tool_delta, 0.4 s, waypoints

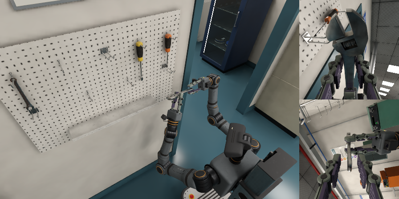R 251 724 861, -79 -13 -60, 11 94 -34, 32. L 167 716 792, 17 -83 53, 62 -33 -71, 24. Camera 829, 0 69 73, 100 0 0

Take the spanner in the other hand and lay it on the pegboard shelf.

R499500500500500500468 L500500501500500500476
